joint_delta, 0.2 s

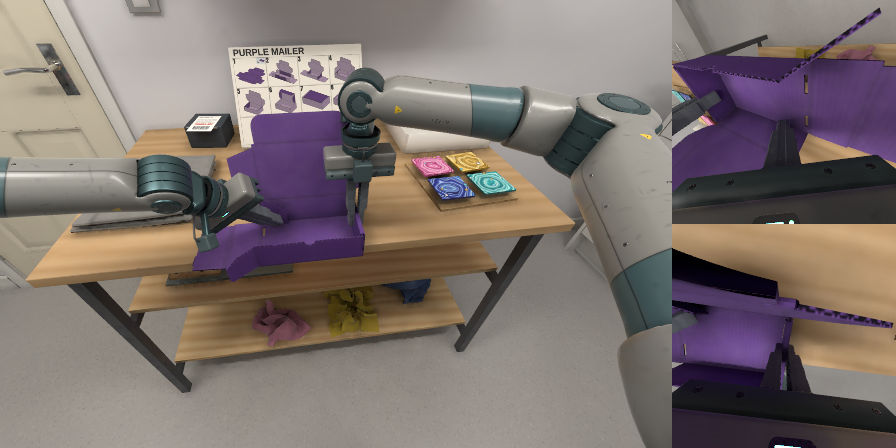R joints 95 31 -88 101 -85 94 -109, 602 -130 44, -1 0 -100, -2 -100 0, 9. L joints 100 40 -107 118 -117 41 -81, 637 47 29, 44 -52 -73, 2 82 -57, 0. Torso joints 530. Base. Camera 138 -13 461, 73 -11 -67, -16 -99 0

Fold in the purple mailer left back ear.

R500501499504496497502491 L522507498526571503468500 B500500500
